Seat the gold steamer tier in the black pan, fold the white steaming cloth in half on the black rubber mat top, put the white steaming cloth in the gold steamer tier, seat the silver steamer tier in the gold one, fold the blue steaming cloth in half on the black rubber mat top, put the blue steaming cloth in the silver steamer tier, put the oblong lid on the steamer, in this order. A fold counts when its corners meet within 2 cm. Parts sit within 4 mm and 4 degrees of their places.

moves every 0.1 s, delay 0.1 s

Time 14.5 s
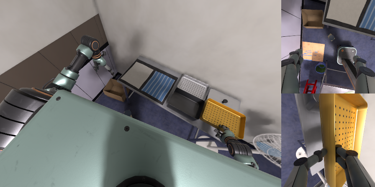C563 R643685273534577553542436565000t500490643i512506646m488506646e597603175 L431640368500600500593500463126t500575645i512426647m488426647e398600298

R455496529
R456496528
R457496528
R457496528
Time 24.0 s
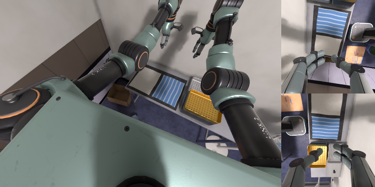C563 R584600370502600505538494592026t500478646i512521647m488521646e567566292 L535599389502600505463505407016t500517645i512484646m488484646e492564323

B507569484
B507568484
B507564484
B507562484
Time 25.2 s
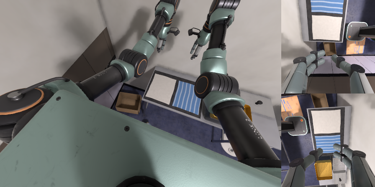C564 R580599366502600504538495593026t500478646i512521647m488521646e563571288 L531601385501600501462501407016t500517645i512484646m488484646e490571318

hold
R499501496500499500500 L501491499504500498500
L493491499
R488498497 L489488501
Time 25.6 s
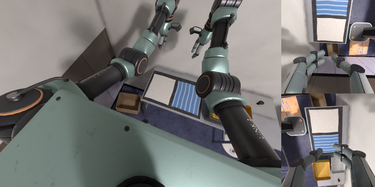C564 R578600367501600505538495593026t500478646i512521647m488521646e556570289 L529600385500600503462503408016t500517645i512484646m488484646e483571318

L490483503505499495500
L495480503
L500480502507499496500
hold
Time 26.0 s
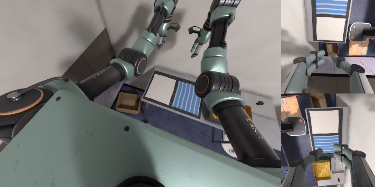C564 R578599367502600505537495593026t500478646i512521647m488521646e560570289 L530599386502600504463505407016t500517645i512484646m488484646e486571318

hold
hold
R495502497 L496491501
R494505497e513490502 L495494500e504482505
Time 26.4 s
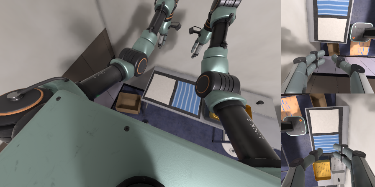C564 R578600367501600505537495593026t500478646i512521647m488521646e558570289 L530599386501600505463505407016t500517645i512484646m488484646e485571318

R495509496e514494502 L496496500e504486505
R497512496e514496502 L498499500e505488505
R499515497e514498502 L499502500e504490505
R499519496e514502502 L499507500e504495505
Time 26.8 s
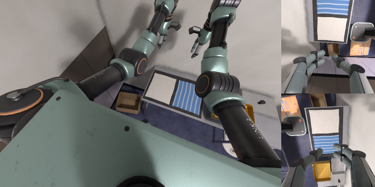C564 R578600367502600505537495593026t500478646i512521647m488521646e559570289 L530599386502600505463505407016t500517645i512484646m488484646e486571318

R498522496e514506502 L498511500e504497505
R496524497e513507502 L497514500e504499504
R496525497e513508502 L497516500e504500504
R496524496e513508502 L497514499e504499505
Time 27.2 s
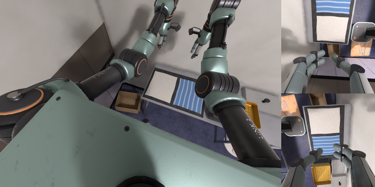C564 R578601367501600505537495593026t500478646i512521647m488521646e559571289 L530600386502600505463506407016t500517645i512484646m488484646e485572318

R497521496e514506502 L497511499503500498500e504496505
R498520496e514504503 L498510499e504495505
R498518496e514503503 L498509499e504495505
R497520497e513504502 L498510499e504496505
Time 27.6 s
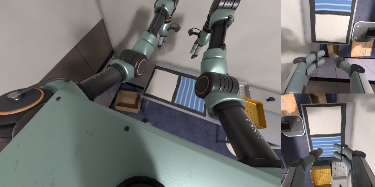C564 R578601367501600505537495593026t500478646i512521647m488521646e559571289 L530600386502600505463506407016t500517645i512484646m488484646e485572318

R497519497e513504503 L498510499e504495505
R497518497e513504503 L497511499e504495506
R497518497e513504503 L497510499502500498500e504495506
R498520496e513506502 L497513499e504497506
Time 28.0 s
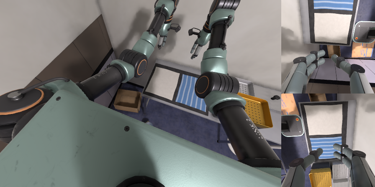C564 R579601367502600505537495593026t500478646i512521647m488521646e559570289 L530600386502600505463505407016t500517645i512484646m488484646e486572318

R498521496e513507502 L497513499e504498505
R497520497e513506502 L498513499e504497505
R497521497e512506502 L498514499e504498505
R497521497e512507502 L497515498e504499504
